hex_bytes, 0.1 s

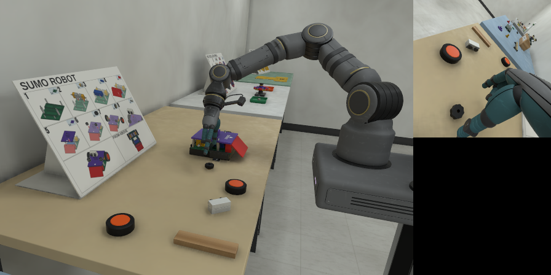R 26 304 830, 0 100 1, -32 1 -95, 54, tips 13 -5 105, 14 85 105, 4 39 76. Base. Camera 378, 2 32 95, 100 -5 0

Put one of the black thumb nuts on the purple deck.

8008008008008008003F580080080080080080080381180A800800800
